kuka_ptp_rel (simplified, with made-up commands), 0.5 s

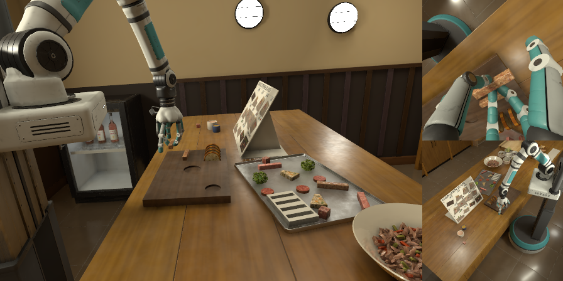R joints -45 37 118 0 24 62, 377 319 79, 0 0 -100, 96 -29 0, 15, tips 0 -16 147, 89 -29 145, 10 13 146, -9 12 147, -89 -29 145. Torso joints 878. Base. Camera 269 -718 402, 24 92 -30, 96 -27 -7

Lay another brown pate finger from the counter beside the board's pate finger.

GRIP(0.6)
SET_base({forward -6.6, left -34.6, turn_left 0.00})
